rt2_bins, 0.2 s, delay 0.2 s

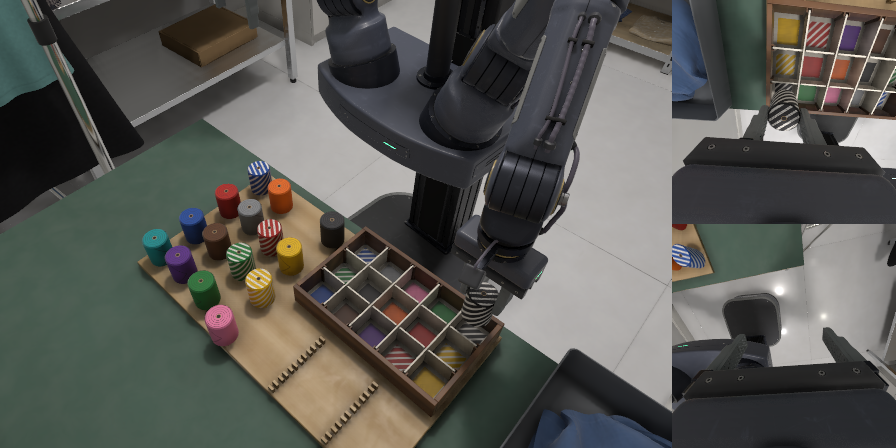R 281 -300 261, 0 0 -100, 0 -100 0, 110. L 379 441 140, 0 0 -100, 7 -100 0, 44. Base. Camera 806 611 780, -43 -49 -76, -75 66 -1

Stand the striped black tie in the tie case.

0 128 128 128 128 128 128 0 128 128 126 128 128 128 164 128 128 128
